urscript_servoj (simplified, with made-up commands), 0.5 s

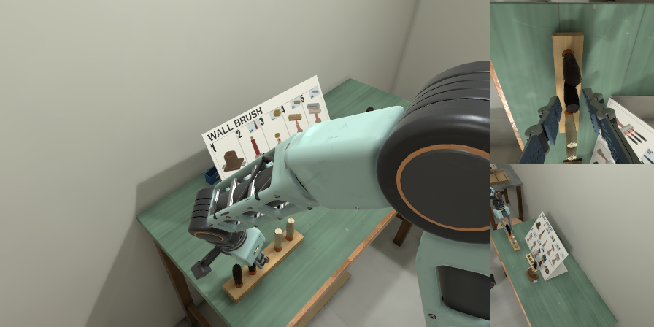R joints -6 16 5 124 -33 42 111, 434 -23 96, 10 -33 -94, 97 26 1, 36. Torso joints 274. Base. Camera 139 225 751, 56 -47 -69, -68 -73 -5
servoj([-0.0989, 0.2802, 0.0921, 2.1681, -0.5738, 0.7402, 1.9332])
rq_move(188)
set_torso([0.274])
set_base([0.000, 0.000, 0.0000])

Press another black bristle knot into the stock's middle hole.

servoj([-0.1053, 0.2958, 0.0852, 2.1767, -0.5874, 0.7174, 1.9515])
